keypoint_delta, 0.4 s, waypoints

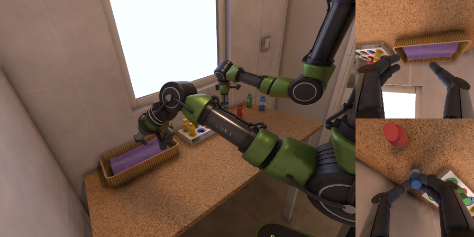R 216 421 911, 0 100 0, -22 0 -97, 11, tips 0 -14 144, 12 15 146, -12 14 146. L -122 325 501, -17 82 55, -96 0 -29, 60, tips 0 39 146, 12 -38 147, -12 -38 147. Base. Camera 517, -6 45 89, 99 13 0

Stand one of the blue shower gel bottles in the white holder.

R491426496493500487498500509t500509497i500491497m500492497 L500500500496500499504500501t500500500i500500500m500500500 B500500500
